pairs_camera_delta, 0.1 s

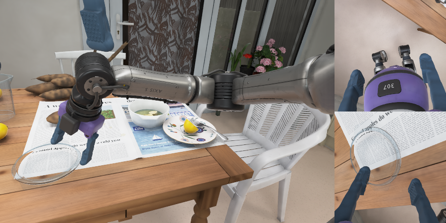R -229 87 510, -44 74 51, 83 55 -8, 72. L -95 -56 179, -9 89 44, 41 -37 83, 100. Camera 414, 9 -89 -44

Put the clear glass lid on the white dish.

R: position x=-2 y=+4 z=+3 rotation rx=-0.1 ry=+0.0 rz=+0.0 grip=-40 | L: position x=+0 y=+0 z=+0
